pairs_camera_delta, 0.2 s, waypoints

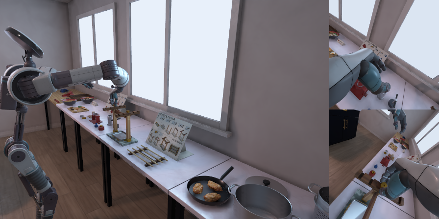R -472 -51 1965, -2 97 25, -68 -20 71, 17, tips 22 39 153, 33 76 154, 9 77 154. L -771 -237 2164, 80 60 8, -9 25 -96, 47, tips 21 -24 153, 30 -91 155, 6 -91 154. Base. Camera 1577, 3 -97 -26

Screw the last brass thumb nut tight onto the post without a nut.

R: position x=+0 y=-1 z=+0 rotation rx=+0.5 ry=+4.6 rz=+1.3 grip=-15 thumb thumb_x=+2 thumb_y=+17 thumb_z=-5 index index_x=-1 index_y=-8 index_z=-3 middle middle_x=+0 middle_y=-8 middle_z=-4 | L: position x=+0 y=+0 z=+1 rotation rx=+0.0 ry=-0.1 rz=+0.0 grip=-1 thumb thumb_x=+0 thumb_y=+0 thumb_z=+0 middle middle_x=+0 middle_y=+0 middle_z=+0 | base forward=+0 left=+0 turn_left=+0.0
